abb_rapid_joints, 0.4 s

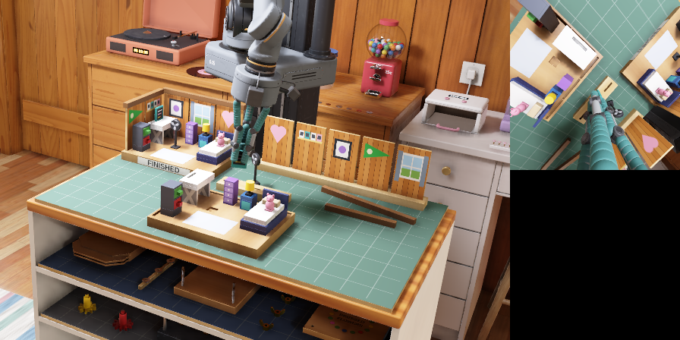R joints -50 -7 33 112 -24 46 36, 377 371 114, 8 -13 -99, 31 -94 14, 10. Torso joints 837. Base. Camera 1321 1458 681, -62 -68 -38, -76 65 7
MoveAbsJ [-49.6,-6.8,32.7,112.2,-24.3,45.7,36.1], vmax, fine, tool0;
g_MoveTo 10.1;
Set_torso [836.6];
Set_base [0.0,0.0,0.0];

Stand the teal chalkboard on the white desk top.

MoveAbsJ [-42.0,-10.7,35.4,101.7,-29.8,54.5,-8.5], vmax, fine, tool0;
g_MoveTo 7.7;
